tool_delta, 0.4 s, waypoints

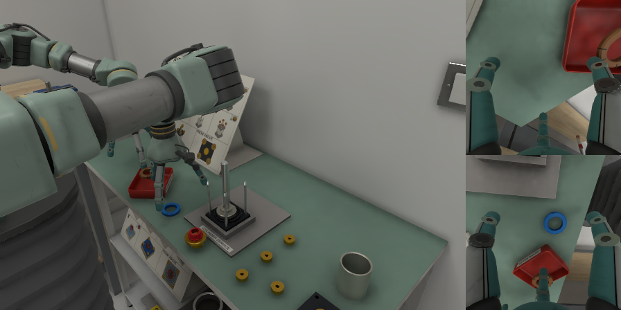R -169 510 720, 3 100 -4, -96 2 -28, 142, tips 0 -82 147, 71 41 147, -71 41 147. L -305 510 900, -1 100 3, 45 3 -89, 142, tips 0 82 146, 71 -41 146, -71 -41 147. Base. Camera 566, -1 50 86, 100 3 0

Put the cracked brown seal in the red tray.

R498500505500499500500t500501500i500500500m489505494 L501502506500500500500t500507496i500500500m500500500 B500500500
